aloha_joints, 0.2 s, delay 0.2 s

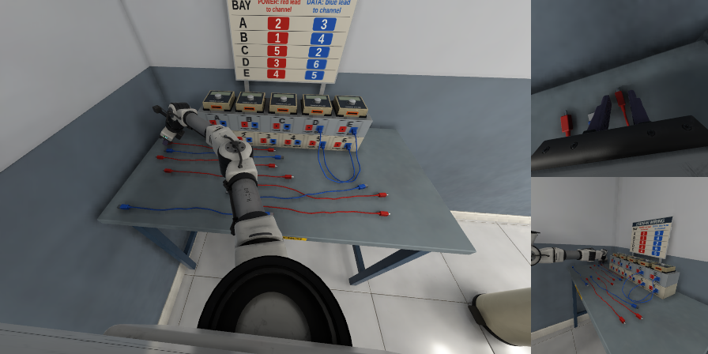R joints -13 85 -86 39 -77 52 -38, 866 518 24, 16 63 -76, 99 -14 9, 31. Torso joints 606. Base. Head 5 50. Camera 247 7 544, 64 6 -77, 9 -100 0
[-0.227, 1.481, -1.502, 0.685, -1.347, 0.905, -0.670, 0.28, 0.606, 0.000, 0.000, 0.000, 0.088, 0.871]

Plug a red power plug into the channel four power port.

[-0.229, 1.472, -1.503, 0.681, -1.349, 0.897, -0.674, 0.28, 0.606, 0.000, 0.000, 0.000, 0.087, 0.871]
